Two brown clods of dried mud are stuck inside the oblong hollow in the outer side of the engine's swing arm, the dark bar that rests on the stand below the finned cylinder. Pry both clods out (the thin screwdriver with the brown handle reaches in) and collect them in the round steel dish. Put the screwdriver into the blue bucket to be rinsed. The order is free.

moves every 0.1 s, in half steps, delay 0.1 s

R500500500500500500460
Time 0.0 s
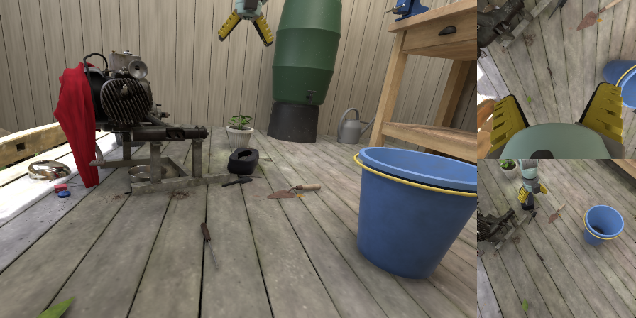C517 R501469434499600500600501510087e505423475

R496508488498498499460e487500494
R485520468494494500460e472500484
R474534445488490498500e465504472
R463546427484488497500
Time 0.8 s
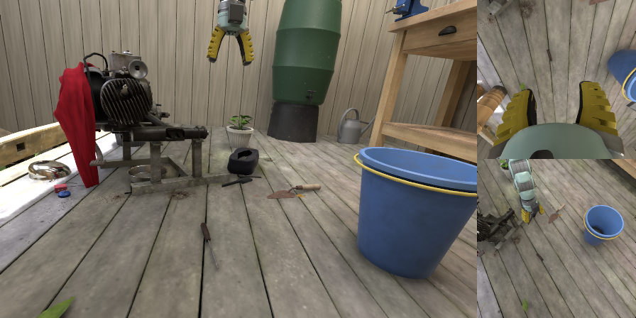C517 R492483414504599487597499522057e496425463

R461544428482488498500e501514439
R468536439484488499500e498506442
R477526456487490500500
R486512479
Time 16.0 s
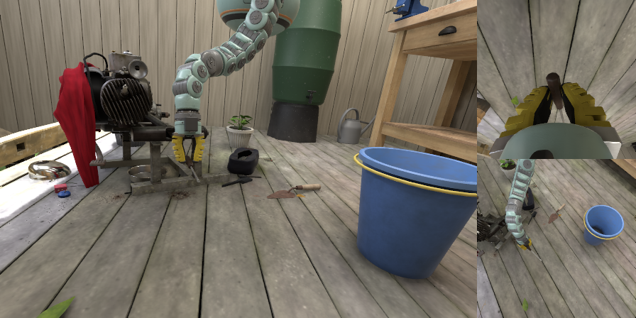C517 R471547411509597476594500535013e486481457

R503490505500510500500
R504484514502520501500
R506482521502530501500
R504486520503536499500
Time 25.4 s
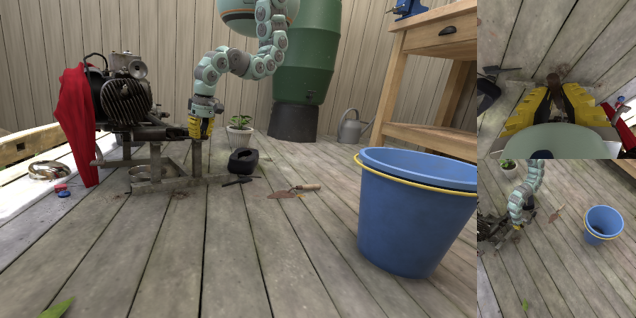C517 R471537447494600506431500427013e509483467

R467496460497538497500
R461498466498536499500
R455500470498534499500
R454500474499532502500
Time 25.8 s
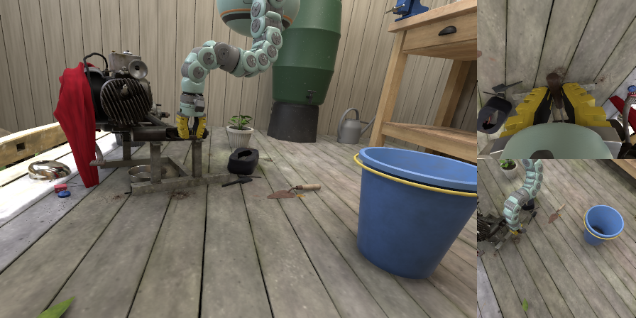C517 R465537439497600506415501448013e501481458

R456500475500530500500
R463502479500524500500
R476502484497516501500
R506502500497498501500
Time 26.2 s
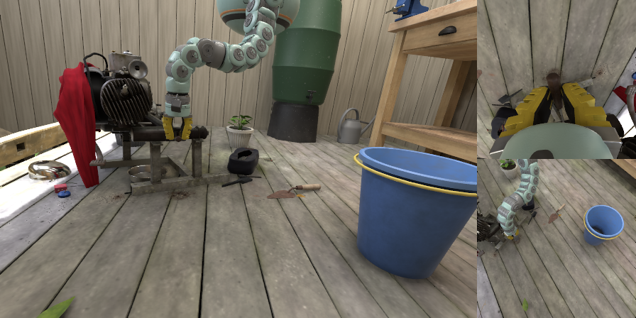C517 R456537434499600506406501467013e492479452

R532498513497482501500
R541490522494476498500
R537480523487476494500
R521462520480480489500
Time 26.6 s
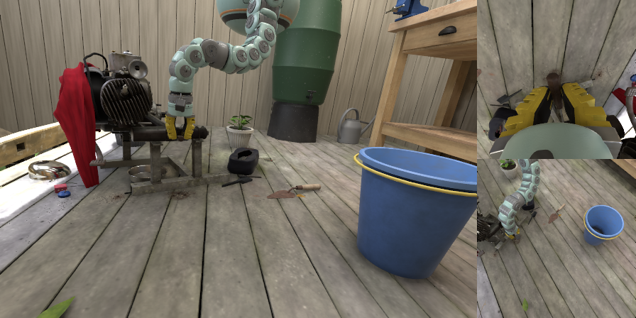C517 R460536435498600504408500461013e496480454

R509452518477484486500
R499454515481488487500
R499468510486490491500
R499480508490492492500e494488494
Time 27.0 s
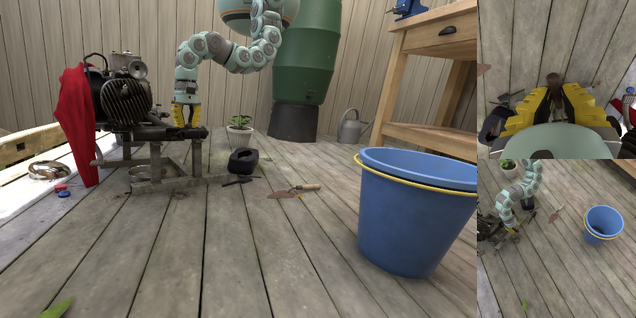C517 R462528439505599490413499451013e498479460

R497482508491494495500e501476465
R497478509492492493500e497464451
R492478512490492492500e484468467
R483484513490492492500e470474484
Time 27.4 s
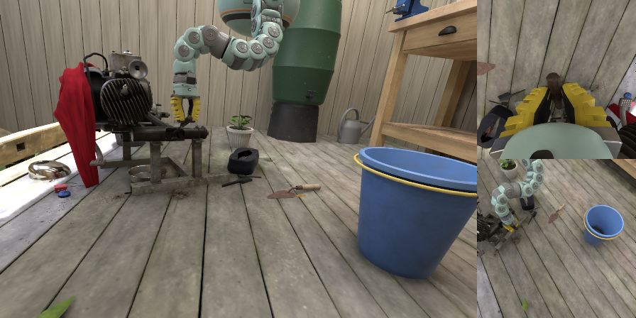C517 R462524441510598484415500447013e497474455

R484492511
hold
hold
hold
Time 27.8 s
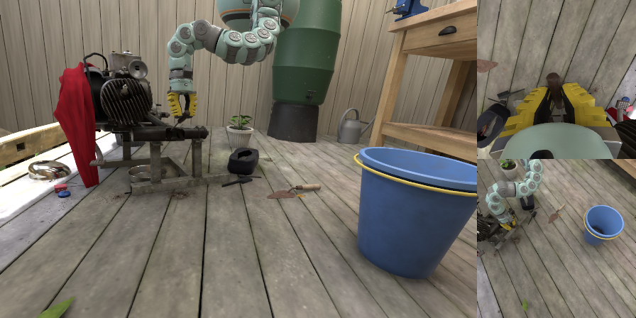C517 R459522443514597480417500444013e493471453

hold
hold
R497500501
R497500503503498503500
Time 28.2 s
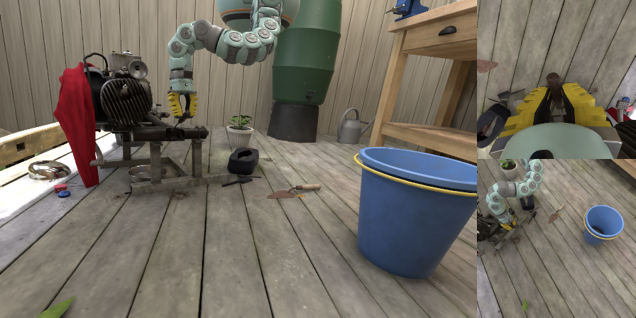C517 R460522443514597480417500444013e493471453

R494500506505498504500e501494492
R496500507e499492491
R496500507e496492494
R495500509e496494499
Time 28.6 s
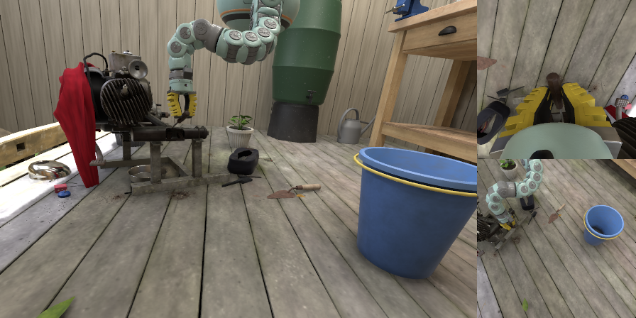C517 R459522444513598482418500443013e493470452

R493500508e494494498
R492500510e494494498
R493500508e494494498
R495498509e494494498
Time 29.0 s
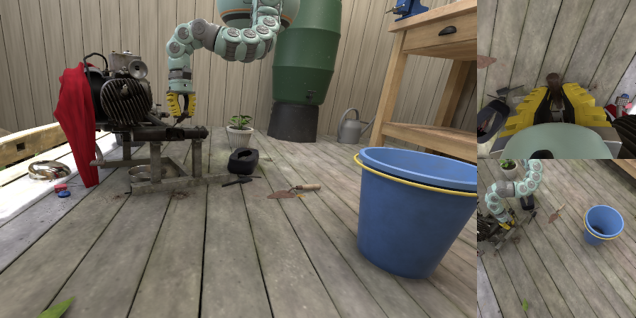C517 R458522446513598482418500443013e492469452

R494500511e494494498
R491500514e494494498
R499500502e502502501
hold
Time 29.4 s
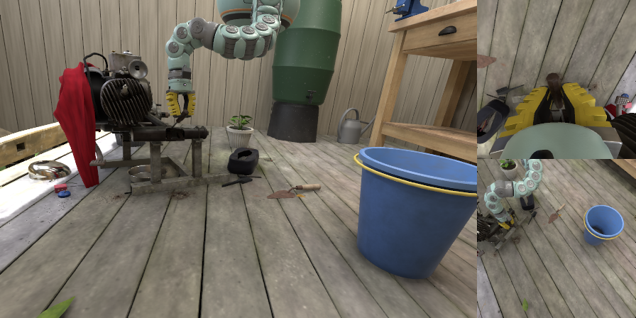C517 R458522446513597481418500443013e491468451

R499502502
hold
hold
hold
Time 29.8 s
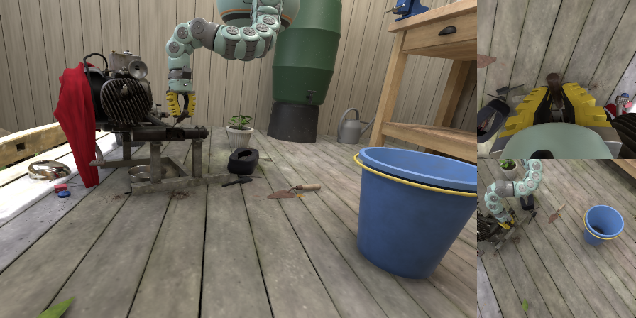C517 R458522446513598482418500443013e492469451

R498506499
R501510498e502498494
R501510498e501494492
R503506499e501492492
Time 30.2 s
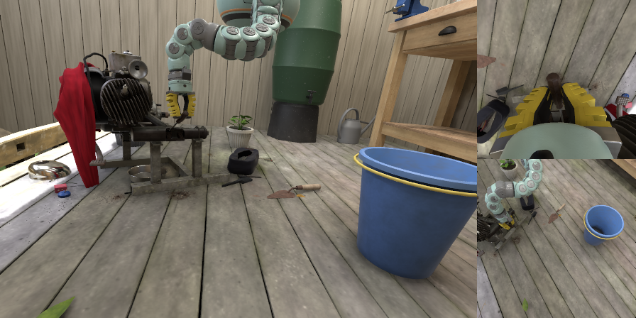C517 R458523446512598482418500443013e492469451

R504504495e501492492
R504504495e503492492
R504504493e500494494
Re502494494
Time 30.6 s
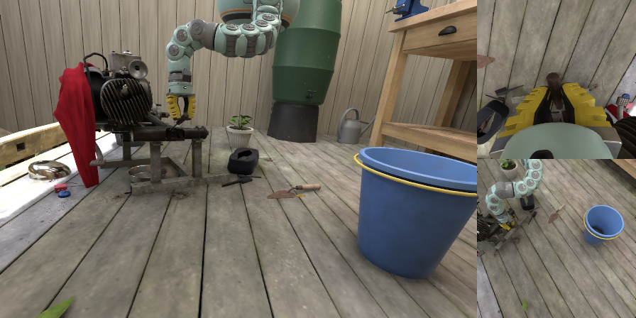C517 R458524445512598483418500443013e492467449

R503502497
R503502497
R503496497
R501490496
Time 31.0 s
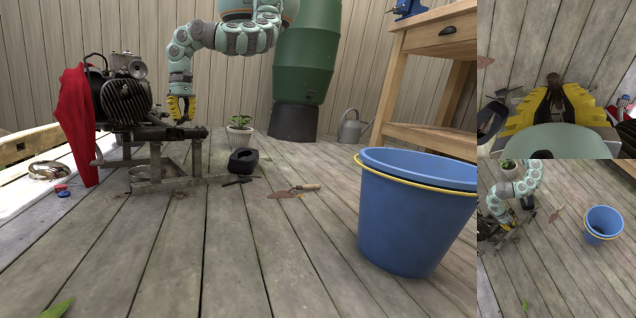C517 R459524445512598482418500443013e492466448

R501490498
hold
hold
hold
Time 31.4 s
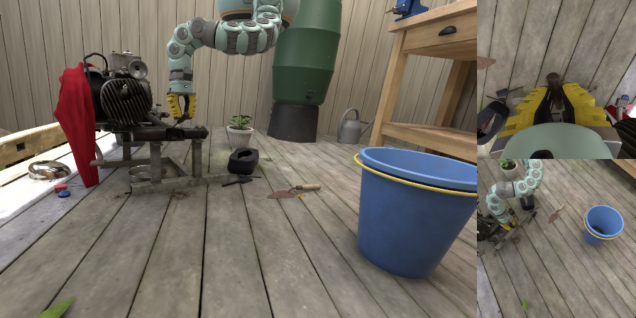C517 R459523444513598482418500443013e492466448

R497500503498502499500
R496500507497502497500
R496504505497500497500
R499508502
R501508496
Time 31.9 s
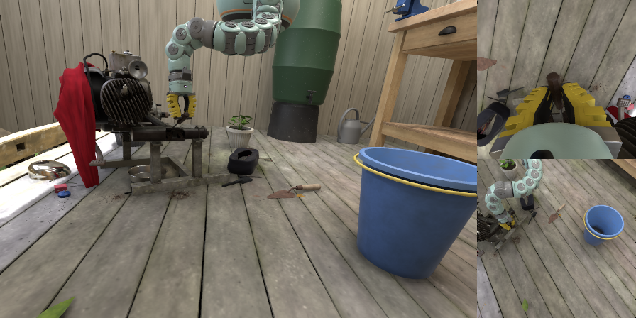C517 R458523445514597481417501444013e491466449

R504504495
R504502493
R504500495
R501494496498500499500
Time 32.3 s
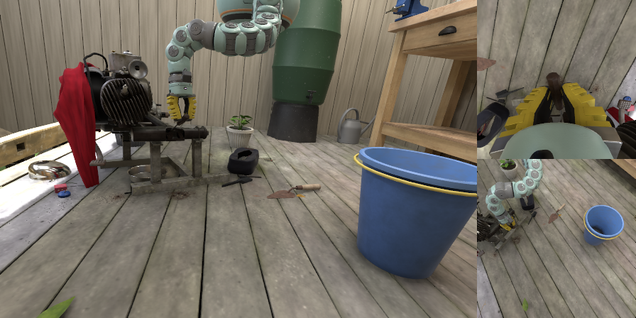C517 R459524444514597481418500443013e492466449

R501490498
hold
R500498500
hold
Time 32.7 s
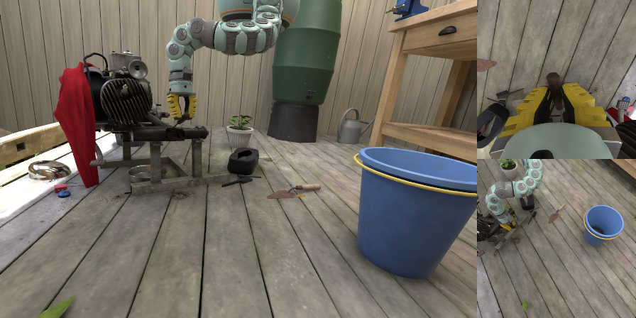C517 R459523444514597480417500444013e492466448

hold
R512494502498500499500
R525490506
R530492510
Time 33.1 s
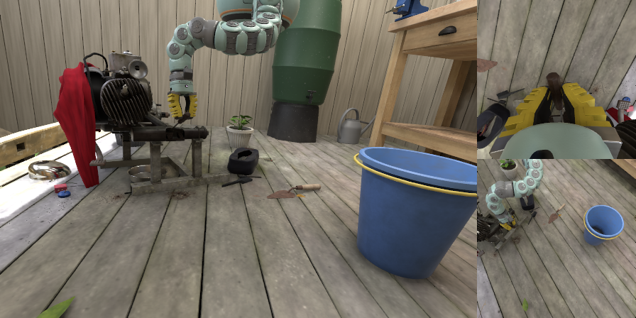C517 R460522444514597479417500444013e492466448

R527498515
R522500518
R519500519
R513500513
